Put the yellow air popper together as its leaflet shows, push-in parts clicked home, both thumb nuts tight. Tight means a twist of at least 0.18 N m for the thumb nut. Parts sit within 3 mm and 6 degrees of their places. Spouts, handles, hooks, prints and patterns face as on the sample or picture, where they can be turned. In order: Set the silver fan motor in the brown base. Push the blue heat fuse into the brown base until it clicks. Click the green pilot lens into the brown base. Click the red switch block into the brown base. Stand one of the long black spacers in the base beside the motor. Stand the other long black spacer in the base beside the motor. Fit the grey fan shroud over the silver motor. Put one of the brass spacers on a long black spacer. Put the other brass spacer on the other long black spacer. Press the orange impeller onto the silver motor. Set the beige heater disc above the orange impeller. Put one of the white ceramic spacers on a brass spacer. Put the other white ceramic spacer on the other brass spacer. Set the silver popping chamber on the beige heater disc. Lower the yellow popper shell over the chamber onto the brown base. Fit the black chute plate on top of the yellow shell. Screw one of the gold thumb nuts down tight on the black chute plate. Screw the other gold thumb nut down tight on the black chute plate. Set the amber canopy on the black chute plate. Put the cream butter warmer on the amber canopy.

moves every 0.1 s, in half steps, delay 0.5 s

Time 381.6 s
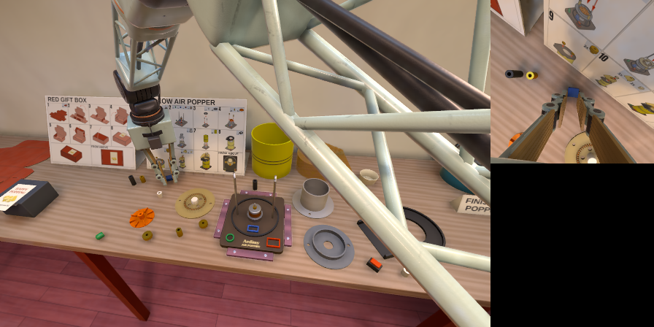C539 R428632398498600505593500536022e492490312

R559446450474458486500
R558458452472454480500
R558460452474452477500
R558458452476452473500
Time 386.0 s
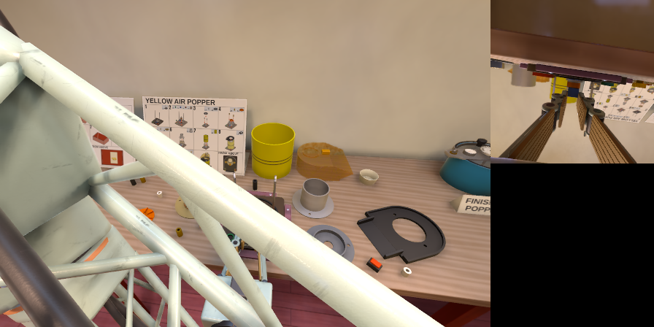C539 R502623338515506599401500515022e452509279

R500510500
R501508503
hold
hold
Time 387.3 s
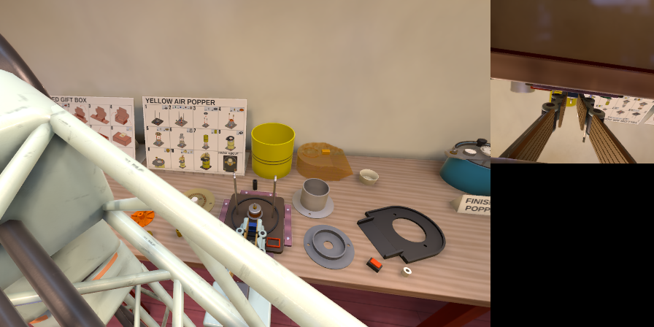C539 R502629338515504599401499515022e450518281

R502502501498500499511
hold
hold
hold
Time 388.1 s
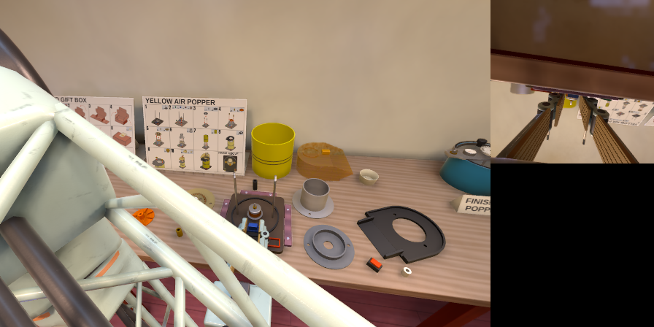C539 R502629338515505599401500515034e450517281

R497466501500504500500
R486454501495514502500
R474454502490524502500
R462456498486534504500
R457472500481542506500
R451482499479550509500
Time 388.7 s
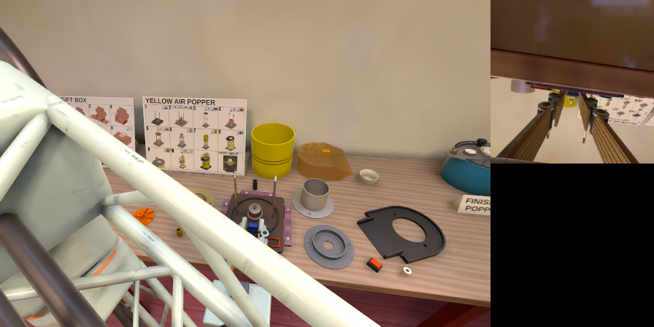C539 R502625338517506598401500517034e451512280

R448490499479552514500
R448494499480550516500
R450496500480548516500
R450498500482548517500
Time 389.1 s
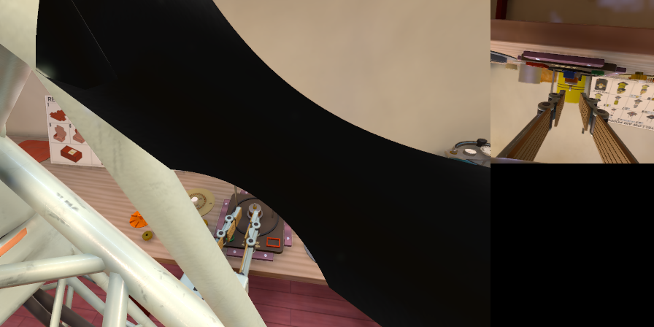C539 R495617339537514592407500538034e453488267

R452500501485548519500
R453500500488548518500
R453500500490550519500
R454502500493550521500
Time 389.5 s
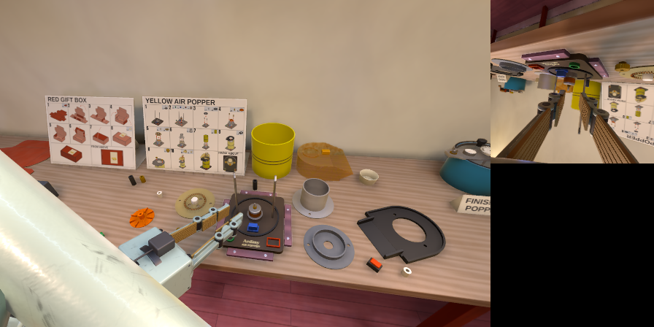C539 R482616338569532564432500573034e458478263

R456504501496550520500
R454502500496550520500
R454502500498550521500
R454502500500550521500
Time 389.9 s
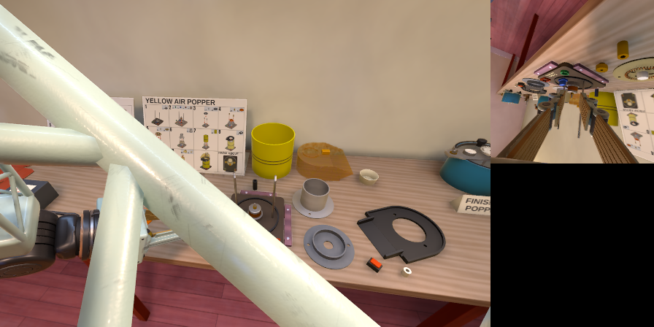C539 R472616337581546536459500591034e461480271

R454502500500552521500
R455502499503552520500
R457502500505552521500
R455502499507552520500
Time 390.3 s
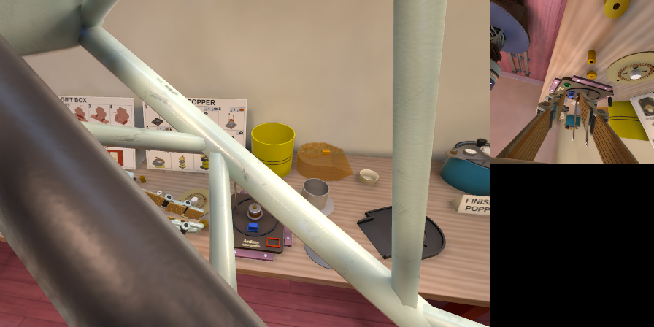C539 R460616337579562501500500600034e464486281

R456502501507554520500
R454504500510554519500
R454502500513554518500
R454500498513552518500
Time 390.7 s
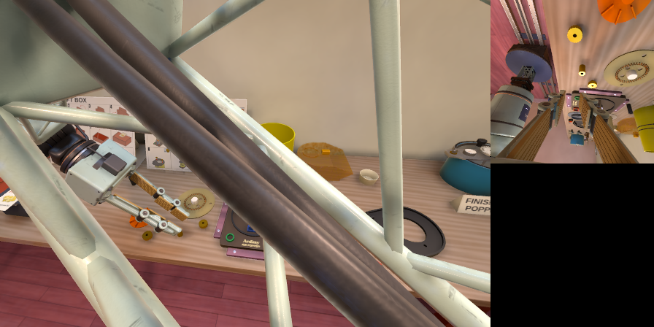C539 R450616337566572479531499595034e469491291

R454502500516554517500
R454504500517554516500
R455502499517554514500
R454502500519552510500
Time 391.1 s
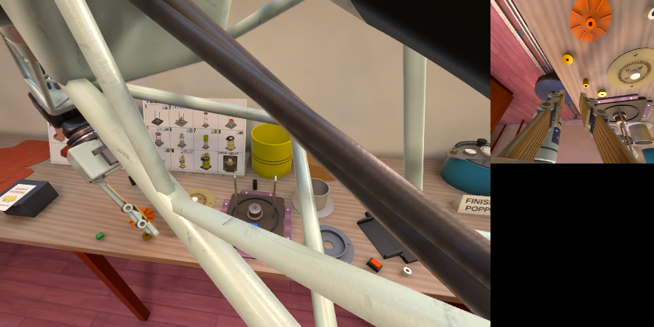C539 R437616337542583463568499574034e475489296

R456502501522552510500
R455504499523552508500
R455502499522554505500
R454504500523552503500
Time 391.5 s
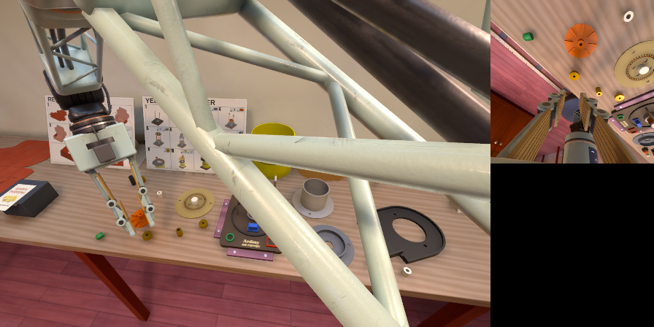C539 R427616337521590462588499548034e481481296

R453502500523552503500
R451502499522552501500
R453504500522550496500
R453506500522550493500
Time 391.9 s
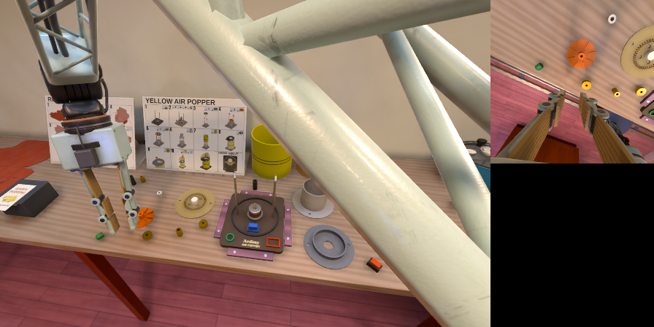C539 R415616338503596473600499506034e484472291

R453506500523550492500
R450514500521546491500
R448524499518538492500
R456532501513528493500
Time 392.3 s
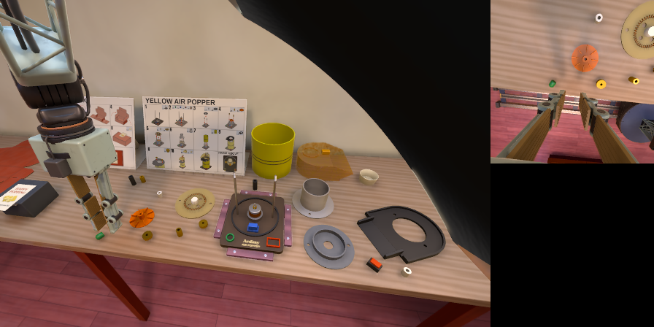C539 R404616338497599489595499469034e481467283

R476532498506514497500
R493526501
hold
hold
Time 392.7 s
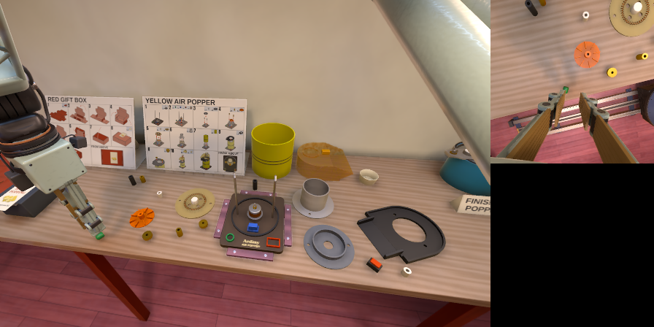C539 R393619338502600502580499441034e472470277

R503500499502500501500
hold
hold
hold
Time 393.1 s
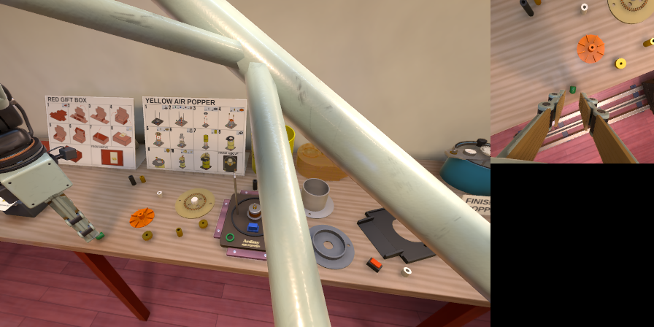C539 R391624338504600503578499438034e468475277

R500514500
R500526500
R500536500
R500534500
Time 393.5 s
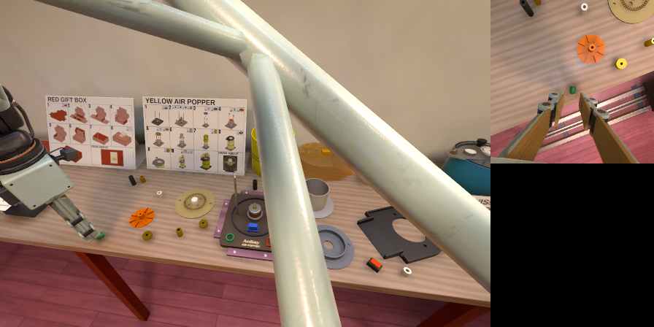C539 R391624338503600504578500438034e469475276

R497528501
R500520500
R500510500
hold
hold
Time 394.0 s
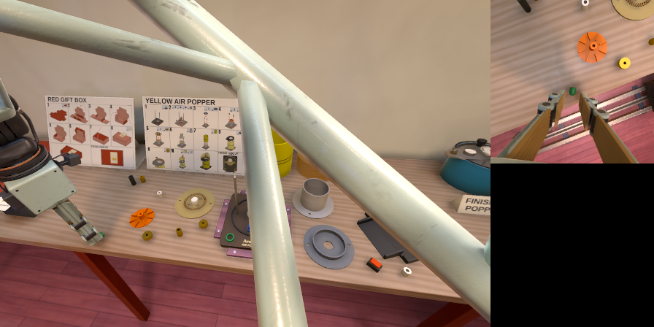C539 R391630338503600504578500438034e467478277

R500504500500500500490
R500504500500500500490
R500504500500500500490
R500504500500500500472
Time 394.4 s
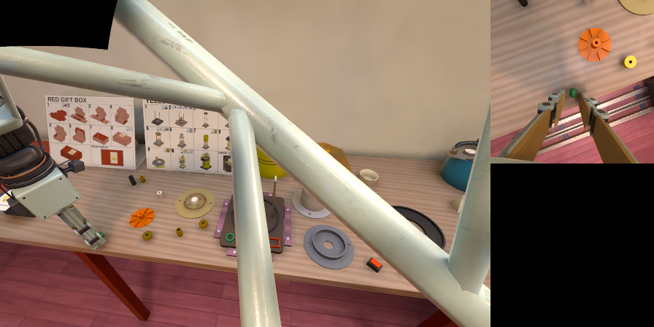C539 R391632338503600504578500438034e466479278

hold
hold
hold
hold
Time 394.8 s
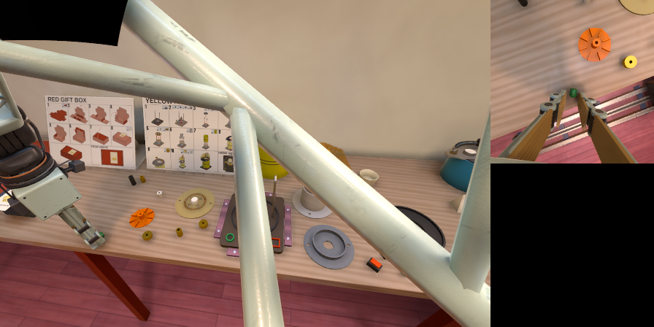C539 R391632338503600504578500438024e466480278

hold
hold
hold
hold
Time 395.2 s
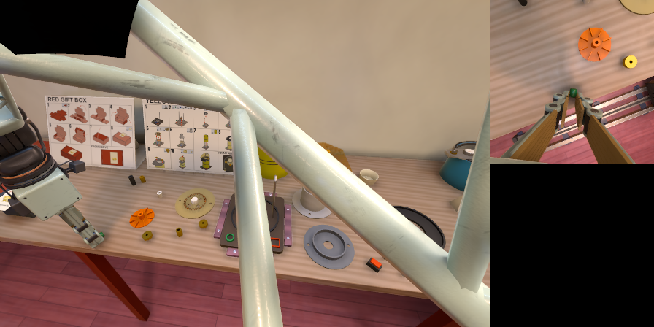C539 R391633338503600504578500438015e466480278

R503484499
R509468500497496501500
R529460497493482505500
R547468498486466509500
R554478497478458511500
R549488497475454509500
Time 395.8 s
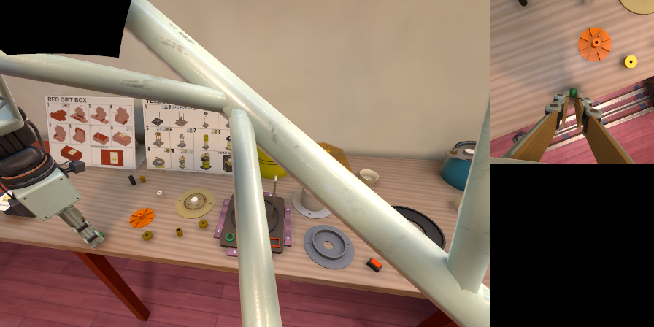C539 R391632338503600504578500438014e467479278

R547496498474452506500
R546496495472452505500
R546498495473452504500
R547500498472452501500
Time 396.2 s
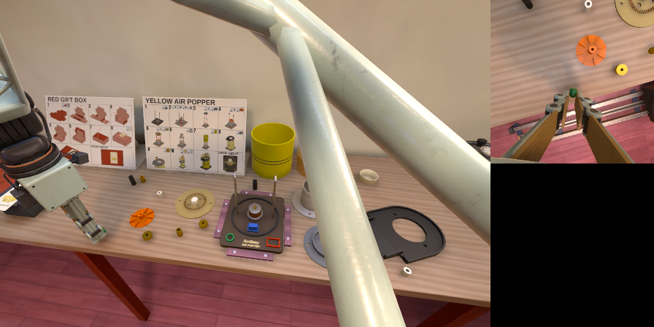C539 R398625337498600499588501452014e475470280

R548498496472450497500
R547498498473450495500
R546500495474452493500
R548498496475452491500
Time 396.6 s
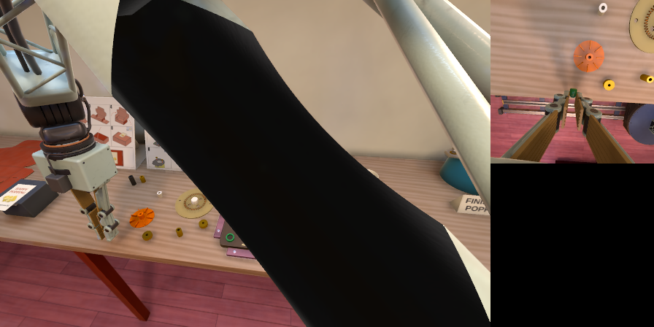C539 R409624336497598478599501489014e481472289

R549498497474452489500
R549498497475450487500
R548500496477450483500
R548500496481450481500
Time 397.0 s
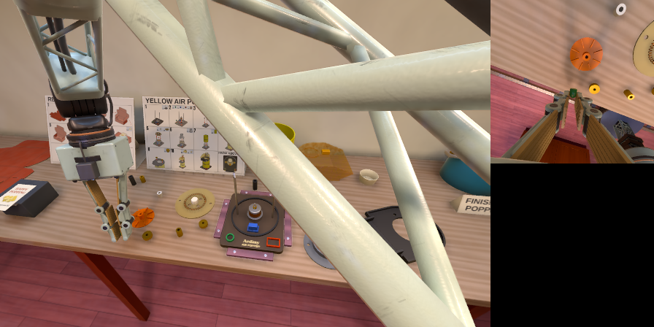C539 R418623336507593464598501521014e481482297

R548498499482450479500
R548498496483450477500
R548498496484450475500
R547498498486448475500
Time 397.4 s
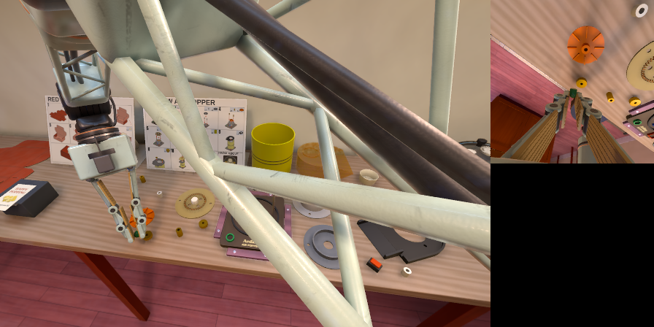C539 R428623335527585455585502553014e476494300

R547498498489448474500
R547496498492448473500
R547496498495448472500
R547496498496448473500
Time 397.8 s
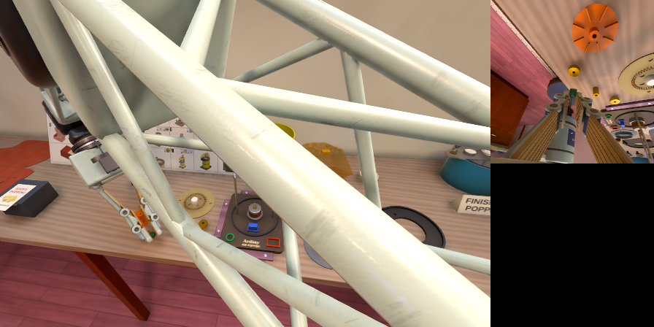C539 R438622334552574458561501579014e469504298

R544496499499448472500
R544496499501448473500
R544496499503448474500
R544494499506450476500
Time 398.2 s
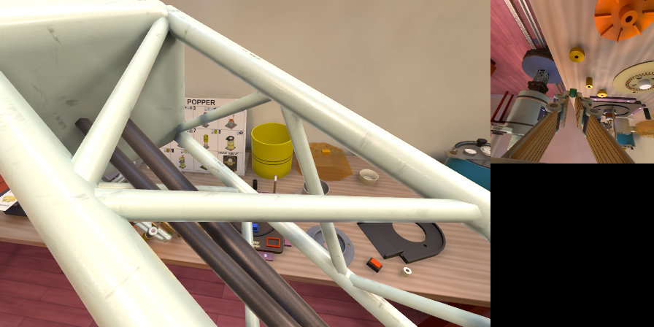C539 R448622334576561476529501596014e461506290

R544494499508450477500
R544494499508450477500
R542494498510450478500
R542496498511452479500
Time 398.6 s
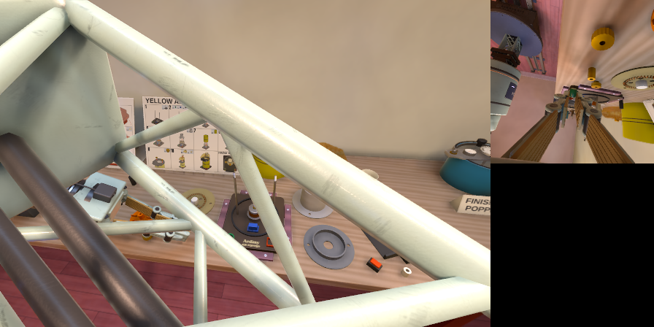C539 R460621334590543510489500599014e454502279

R544496499513452480500
R545498497515454481500
R546502495513462484500
R545506497510472490500
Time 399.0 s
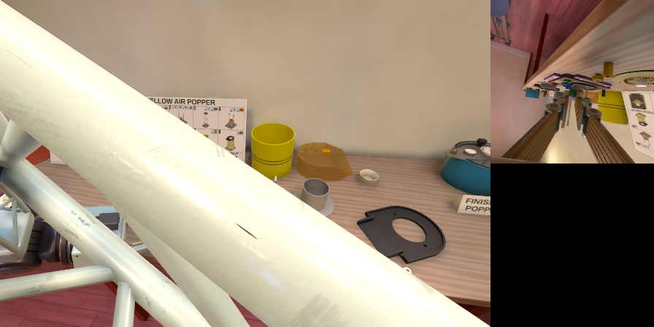C539 R468620334587528541458500591014e449496267

R535514498506486494500
R519518499504496497500
R504514500
hold
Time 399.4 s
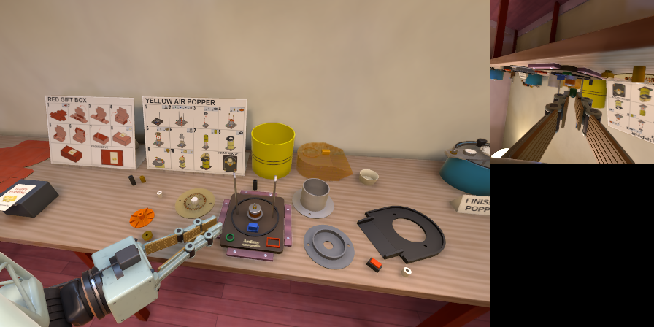C539 R479620333567509573426500568014e446497260

R500500500
hold
hold
R500510500
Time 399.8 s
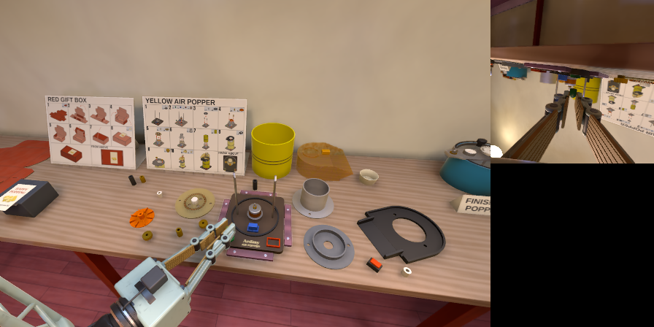C539 R484623333562505578422500562014e444502261

R502518501
R501522503
R501522503
R500516500
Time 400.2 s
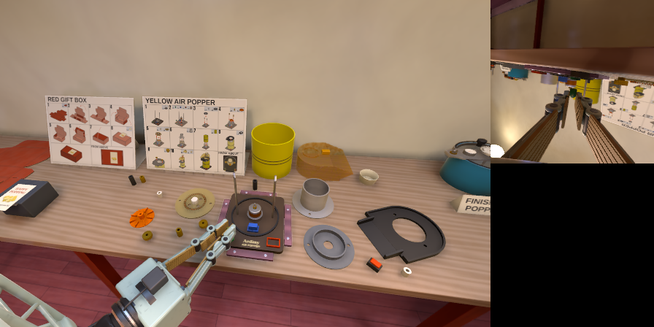C539 R484623333562505578422500563014e444501261

R500510500
R500506500
hold
hold
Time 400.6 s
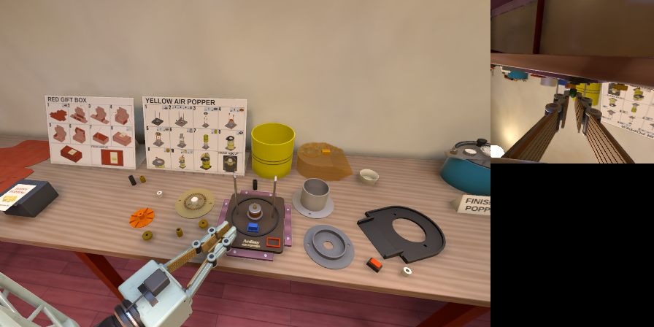C539 R484626333563505578422500563014e443506262

hold
R500506500
R500512500
R500516500
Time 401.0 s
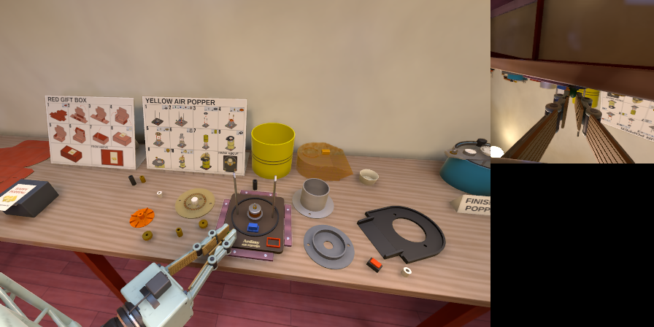C539 R484628333562505578422500563014e442507262

R500518500
R502518501
hold
hold
R502510501
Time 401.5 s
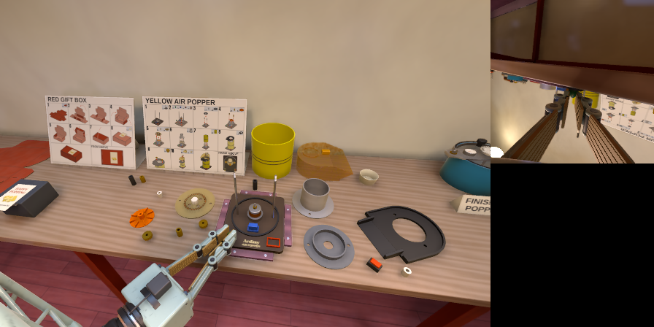C539 R484629333563504578422499563014e442509262

R502504501
R502502501
R502502501497500501511
hold
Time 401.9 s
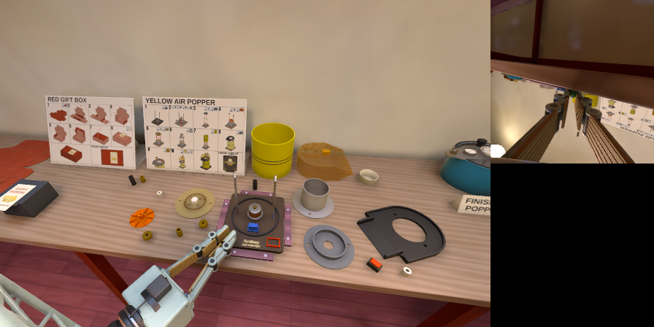C539 R484629333562503578422499562014e442510262

hold
hold
R500498500
R500484500
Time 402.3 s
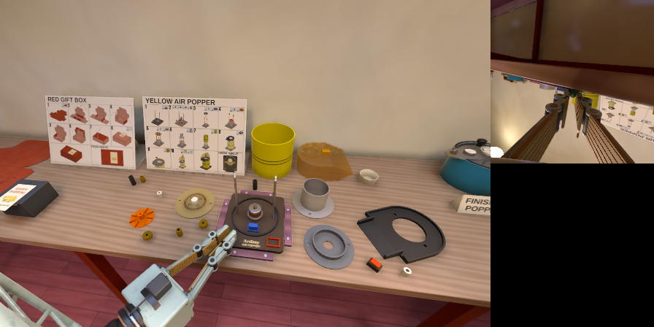C539 R484629333562505578422500562014e442508262

R503466499499500502519
R511448501492502507500
R520438504484502512500
R534438505479504518500
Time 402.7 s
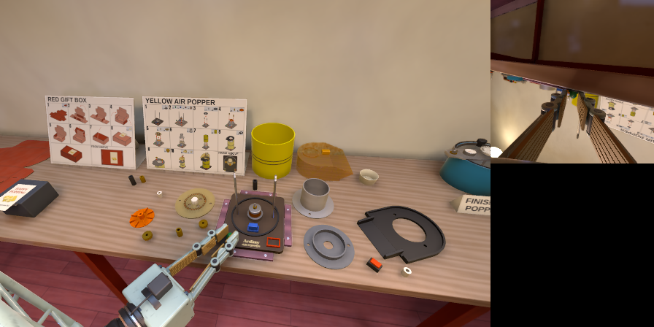C539 R484630333562505578422500562025e442508262

R541452504474506523500
R550464504472506523500
R554470504472506523500
R560474503472508523500
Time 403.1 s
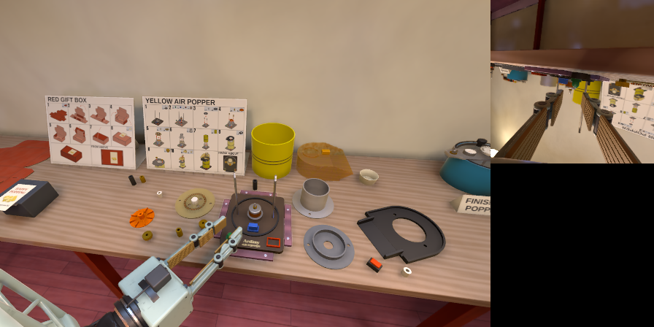C539 R487620334562512577422500563044e448493261

R564476503471508525500
R569478503471506525500
R574478501471506525500
R577480500471506525500
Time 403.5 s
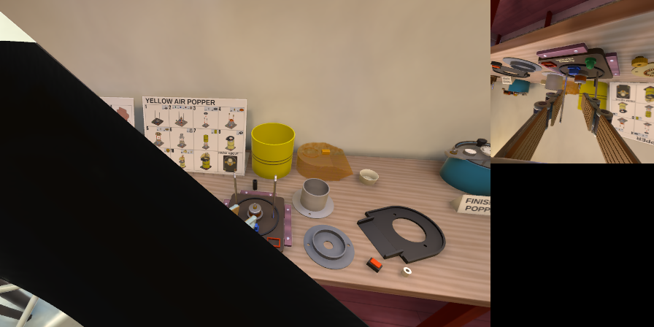C539 R498610334560539570424500565044e467465262

R582478499472506526500
R584478495472506526500
R583480493473506524500
R582482492477506522500
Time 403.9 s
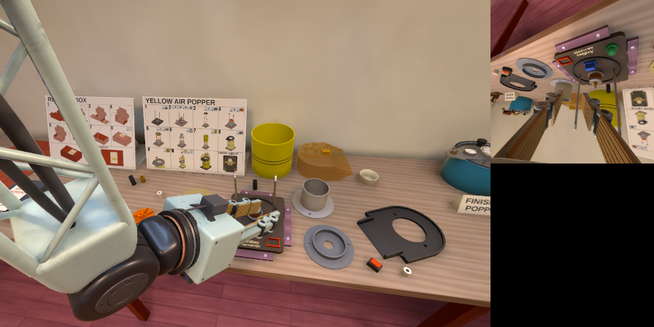C539 R511606335554560559426500567044e492442264

R581482489478506520500
R577482487478506520500
R575484483481506519500
R572488480482504517500
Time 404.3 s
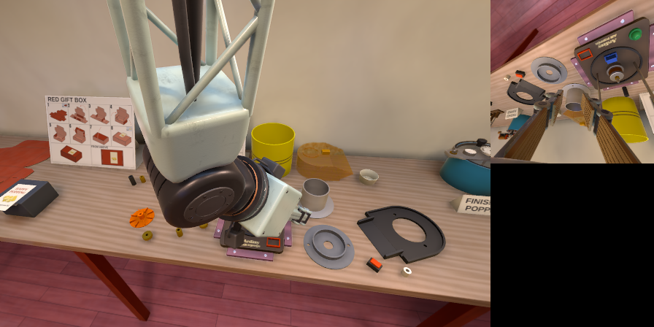C539 R529602334543579544428500570044e521425264

R570490479482504517500
R565494480483504516500
R560500478485504515500
R555504477485504515500
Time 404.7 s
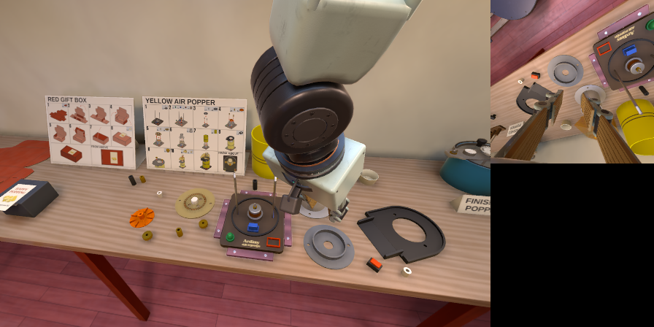C539 R548598330529591528431499573044e544415261

R553510476483502514500
R549520476483502516500
R543530475483504516500
R540538476483504516500
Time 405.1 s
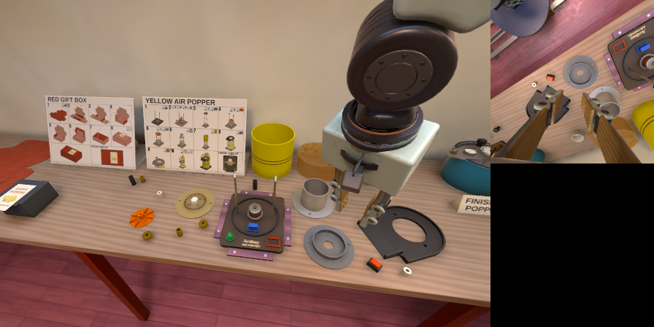C539 R560597327519597518433499574044e561411259

R531550476482502517500
R526558477482502520500
R517566486485504519500
R507568495488504514500
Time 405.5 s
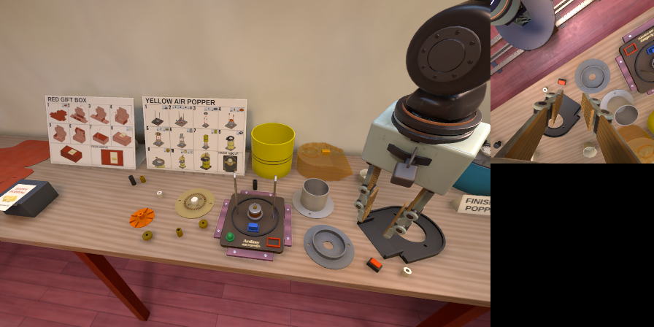C539 R571601321507600507435499576044e572412263

R500554500
R500534500497500501500
R499514497
hold
